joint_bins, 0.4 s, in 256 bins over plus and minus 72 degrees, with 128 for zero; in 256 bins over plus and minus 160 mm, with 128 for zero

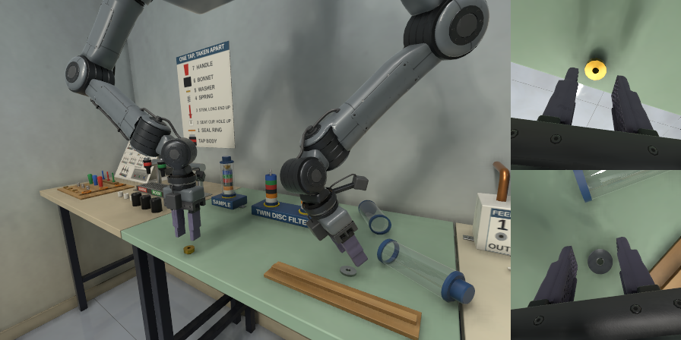R joints 37 24 -135 92 -31 -81 18, 138 -242 849, 41 -34 -85, -65 -76 -1, 46. L joints -23 35 -73 100 24 -59 -115, -7 126 857, -1 0 -100, 17 -98 0, 40. Torso joints 701. Base. Camera -367 -381 1130, 78 60 -19, 60 -80 -4

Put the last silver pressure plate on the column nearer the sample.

127 124 125 121 131 132 129 126 128 128 128 128 128 128 128 108 128 128 128 128
